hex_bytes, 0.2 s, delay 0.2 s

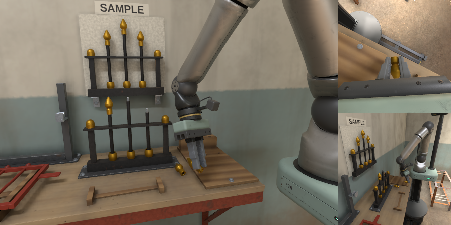R 79 242 490, 16 92 -35, -71 -14 -69, 18. Base. Camera 312, 0 19 98, 100 1 0

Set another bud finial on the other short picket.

67182B630783588605FF5800800800
